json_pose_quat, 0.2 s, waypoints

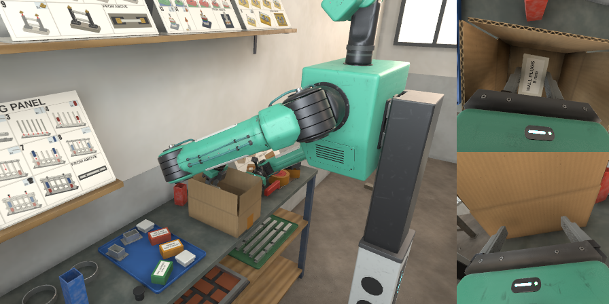R 521 -96 865, -3 98 -22, 100 3 0, 110. L 584 55 927, 31 2 -95, 4 -100 -1, 46. Base. Camera -259 976 1619, 58 -72 -39, -78 -63 1
{"right": {"position": [0.521, -0.096, 0.865], "rotation": [0.448, -0.544, -0.559, -0.437], "gripper": 0.110}, "left": {"position": [0.584, 0.055, 0.927], "rotation": [0.007, -0.987, -0.021, -0.156], "gripper": 0.046}, "base": [0.000, 0.000, 0.000]}

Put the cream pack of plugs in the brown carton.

{"left": {"position": [0.586, 0.056, 0.878], "rotation": [0.006, -0.987, -0.021, -0.157], "gripper": 0.042}}
